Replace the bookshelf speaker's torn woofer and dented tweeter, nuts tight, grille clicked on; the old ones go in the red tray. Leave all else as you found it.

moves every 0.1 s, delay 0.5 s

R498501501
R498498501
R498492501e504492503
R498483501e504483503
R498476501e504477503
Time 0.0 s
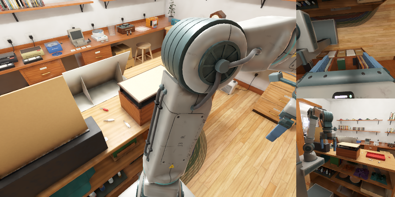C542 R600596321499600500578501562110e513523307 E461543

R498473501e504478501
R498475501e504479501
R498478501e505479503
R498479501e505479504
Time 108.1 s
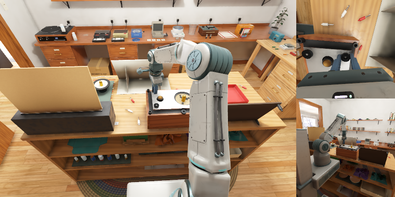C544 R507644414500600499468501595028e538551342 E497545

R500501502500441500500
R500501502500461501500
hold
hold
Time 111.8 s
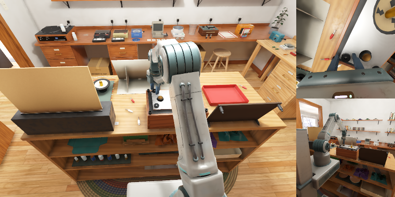C544 R507644414500600499545499411042e516548338 E497545

R501502502500562500500
R501502502500562500500
R501502502500550500500
R501501501500527500500
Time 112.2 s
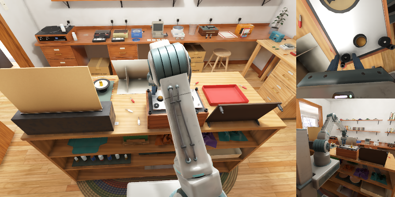C544 R507644414500600499461499408042e509550337 E497545

R501502501500508500500
hold
hold
R501501502500500500460
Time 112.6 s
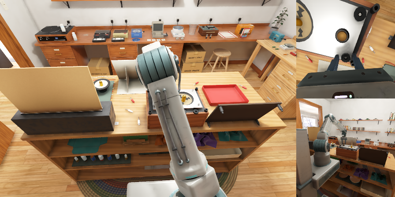C544 R507644414500600499405500470042e502552336 E497545

R501501502500500500460
R501501502500500500460
hold
R501501502500496500500
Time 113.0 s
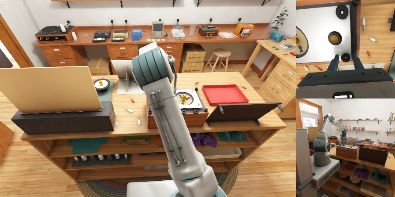C544 R507644414500600500400500494042e500552336 E497545

R501501502500476500500
R501501502500453500500
R501501502500440500500
R501501502500437500500
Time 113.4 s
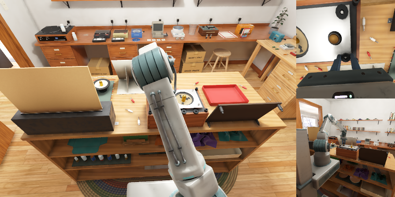C544 R507644414500600500400500494029e500552336 E497545

R501501502500437500500
R501501502500437499500
R501501502500437499500
R501501502500437499500
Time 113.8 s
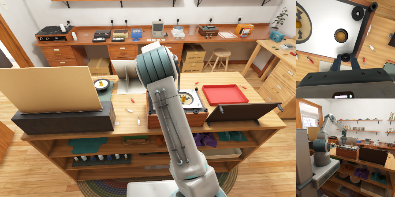C544 R507644414500600500411500454029e502551336 E497545

R501501502500437500500
R501500502500437500500
R501500502500437500500
R501500502500437500500
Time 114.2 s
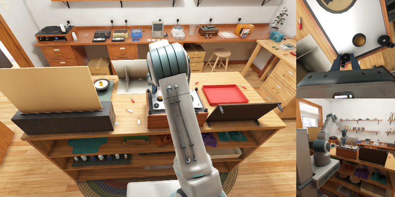C544 R507644414500600499478500403029e509549337 E497545

R501500502500437500500
R501500501500437500500
R501500501500437500500
R501500501500437500500
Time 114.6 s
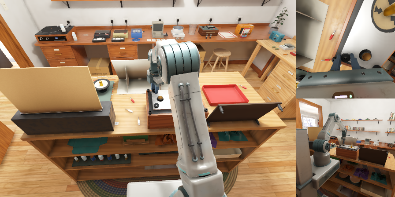C544 R507644414500600499560499420029e516548338 E497545

R501500501500437500500
R501500502500437499500
R501499502501437499500e520498498
R501499502501437500500
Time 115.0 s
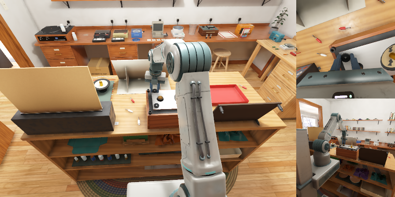C544 R507644414500600499600500494029e523548338 E497545

R501499502501437500500
R501499502501437500500
R501499502501437500500
R501499502501437500500
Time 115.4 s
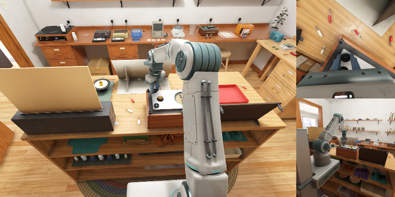C544 R507644414500600499569501572029e530549340 E497545

R501499502501437500500
R501499502501437500500
R501499502501437500500
R501499502501438500500
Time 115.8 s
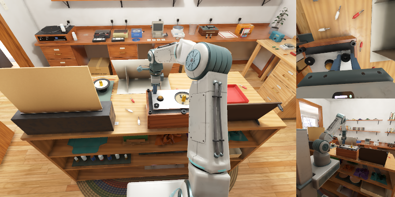C544 R507643414500600499489501599029e537551341 E497545

R501499502500437501500
R501500502500441500500
R501501502500461500500
R501499502500484500500
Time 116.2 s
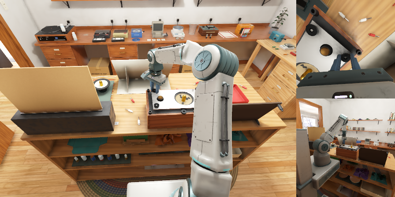C544 R507643414501600499417501556029e544554343 E497545

hold
hold
hold
R502495500500504500500
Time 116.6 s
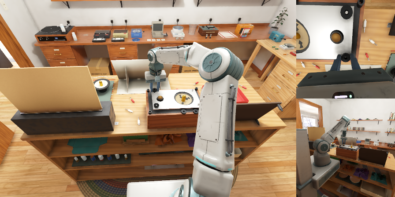C544 R507642414500600500403500477029e550557345 E497545

R503490498500509500500
R505491493500519500500
R508497489500530500500
R512500485500543500500
R514501481499553501500
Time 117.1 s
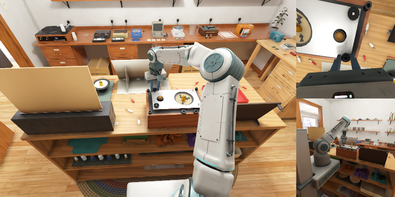C544 R507642415500600499404500472029e551558345 E497545

R515500478499558501500
R515501478499560500500
R515501478499560500500
R515501478499560500500
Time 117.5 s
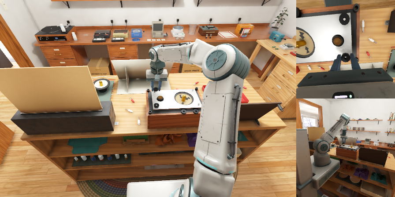C544 R509639411500600500400500502029e550553341 E497545

R515501478500559500500
R515501478500559500500
R515501478499560500500
R515501478499560500500
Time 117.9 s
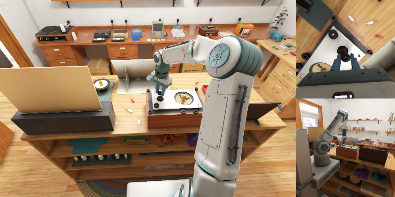C544 R515638402500600500432500573029e548544332 E497545

R515501478499560500500
R515501478500559500500
R515501478500557501500
R514501480500554501500
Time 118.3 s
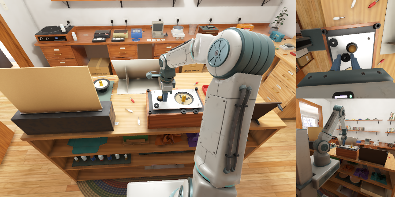C544 R520638392500600500507500600029e543536323 E497545

R512502484499545500500
R508505489499534500500
R505515494500520500500e502498496
R503524497500510500500
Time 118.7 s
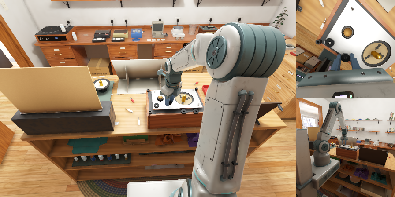C544 R526638383500600500578500562029e538530315 E497545

R502528500
R501525501
R501516501
R501507501
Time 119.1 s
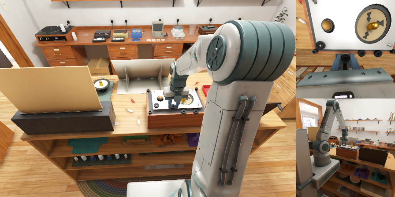C544 R530639377500600500600500509029e536528310 E497545

hold
hold
R501502501500500500513
hold
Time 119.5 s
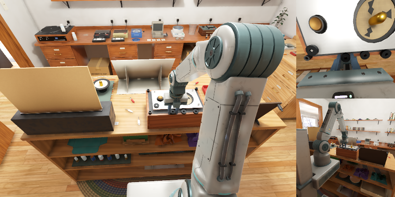C544 R530649376500600499600500505029e537530314 E497545

hold
hold
hold
hold
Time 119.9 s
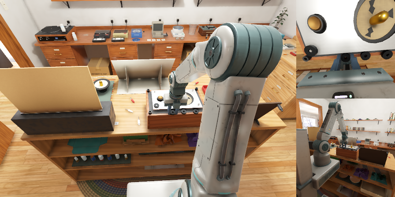C544 R530649376500600500600500505031e537530315 E497545

R501487502
R501474502500502500500
R499468502500507500500
R497475502499516500500
R493486505499530501500
R490494507500543501500
R487498506500553500500
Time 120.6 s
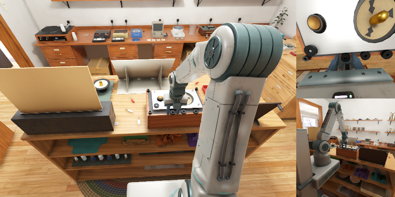C544 R530648376500600500600500505042e537530314 E497545

R485499506500560500500
R485499507500563500500
R485498507500563501500
R485498507500563501500
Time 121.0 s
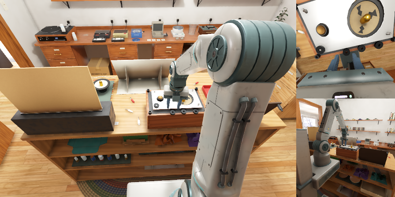C544 R528637376500600499599500483042e535527308 E497545

R485498507500564501500
R486499507500564500500
R486499507500563500500
R485499507500563500500
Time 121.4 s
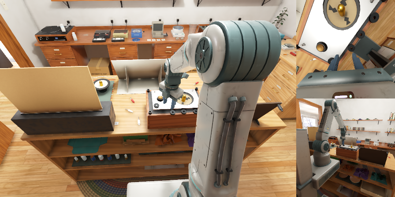C544 R523636379500600500557499418042e530527309 E497545

R485499507500562501500
R487499507500555501500
R490499505500546500500
R494500504500532500500e487499493
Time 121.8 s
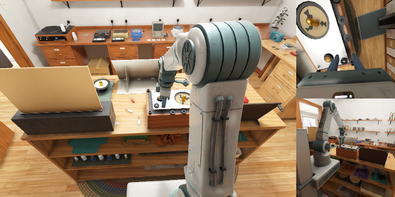C544 R517635381500600499474499403042e524528310 E497545

R496501503500521500500e480500491
R498501503500512500500e480500491
R499501502500506500500
R501501502500503500500e494498492
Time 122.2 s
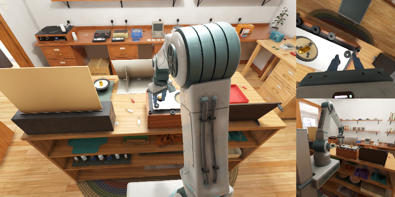C544 R511634383500600499411500454042e518529311 E497545

R502501501500502500500e496498492
Re497498493
hold
hold
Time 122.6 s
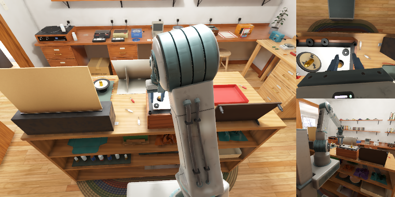C544 R508633384500600499401500487042e510531311 E497545

R501513502e495501499
R501525502e488505504
R501531502e484508506
R502527502e486507504
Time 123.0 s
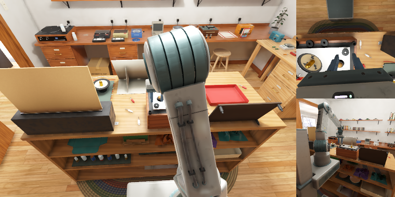C544 R508633384500600500400500490042e508531310 E497545

R502516501e492504500
R502507501
hold
hold
